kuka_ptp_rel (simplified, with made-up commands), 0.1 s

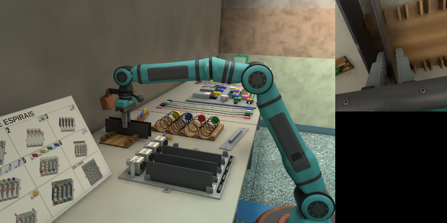R joints 3 25 72 0 84 11, 900 -40 913, -1 0 -100, 23 97 0, 17. Base. Camera 543 1214 1348, 13 -95 -27, -99 -14 2

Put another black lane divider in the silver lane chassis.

PTP_REL {A1 0.02, A2 0.04, A3 0.32, A4 0.00, A5 -0.36, A6 -0.02}
